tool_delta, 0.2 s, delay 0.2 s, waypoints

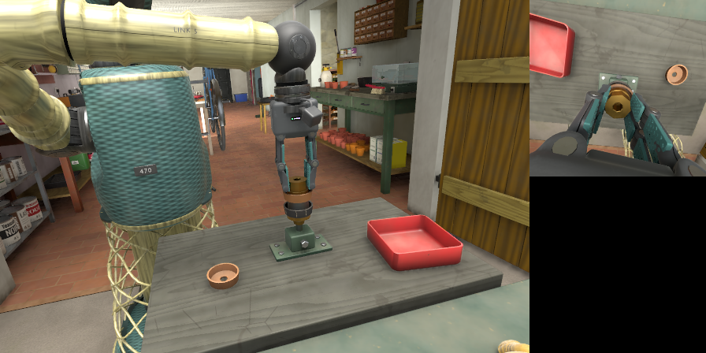R 47 203 569, 1 100 0, -100 1 -6, 35. Camera 362, -3 33 95, 100 8 0

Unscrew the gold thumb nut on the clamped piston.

R503500501499500401465
